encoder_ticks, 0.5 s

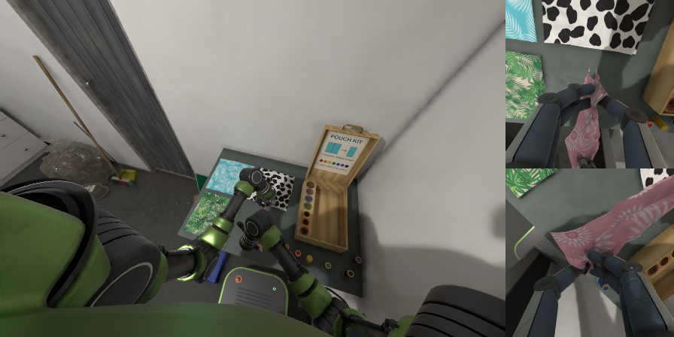R joints -50 -7 111 26 -104 92, 285 43 152, 21 -14 -97, 79 -56 26, 0, tips 0 -9 145, 12 5 145, -12 6 145. L joints -16 4 96 39 -91 106, 470 34 152, 0 0 -100, -8 -100 0, 0, tips 0 12 146, 12 -1 142, -12 -1 142. Torso joints 779. Base. Camera 103 16 974, 56 12 -82, 22 -98 0
1475,1966,3307,2342,868,3090,0,0,-9,145,12,5,145,-12,6,145,1862,2099,3143,2492,1018,3254,0,0,12,146,12,-1,142,-12,-1,142,779,0,0,2048

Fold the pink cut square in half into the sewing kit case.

1490,1979,3299,2354,921,3057,0,0,-8,145,12,4,144,-12,4,144,1938,2099,3153,2488,1019,3271,0,0,11,146,12,-1,142,-12,-1,142,779,0,0,2048
